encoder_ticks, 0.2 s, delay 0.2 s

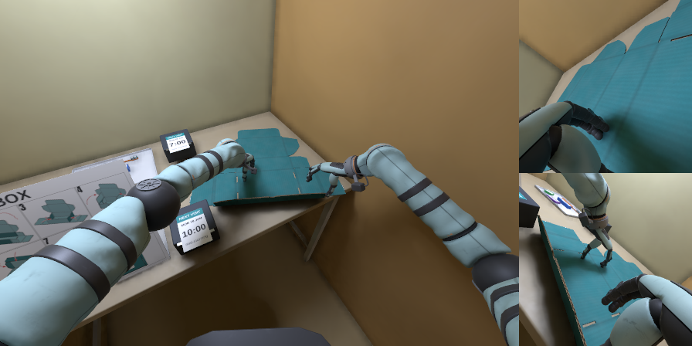R joints 37 48 -23 94 95 -72 12, 533 -207 898, -5 23 -97, 77 63 11, 62, tips 12 2 105, 18 76 105, 3 77 105. L joints 79 9 -78 24 85 -40 26, 681 20 815, 1 0 -100, -93 36 -1, 61, tips 13 -3 105, 18 -77 106, 3 -76 106. Torso joints 255. Base. Head -2 40. Camera 134 -5 1382, 69 -3 -72, -3 -100 0
2470,2600,1783,3120,3126,1225,2181,62,12,2,105,18,76,105,3,77,105,2952,2146,1161,2316,3019,1593,2346,61,13,-3,105,18,-77,106,3,-76,106,255,0,0,2048,2026,2501

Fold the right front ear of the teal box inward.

2465,2590,1781,3105,3120,1234,2162,62,12,2,105,18,77,106,3,77,105,2941,2134,1160,2295,3016,1616,2328,68,13,3,105,18,-76,106,4,-78,106,254,0,0,2048,2025,2502
